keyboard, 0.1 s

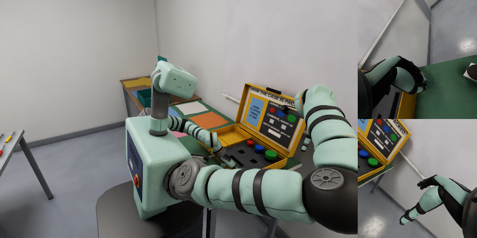R 426 375 504, 0 100 0, 90 0 43, 81, tips 13 -10 103, 18 89 104, 3 90 105. L 219 692 705, 1 100 1, -89 1 46, 25, tips 13 -20 104, 18 -58 105, 3 -58 105. Base. Camera 1556, -2 46 89, 100 4 0

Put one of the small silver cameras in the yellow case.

L> d1 r16 x15
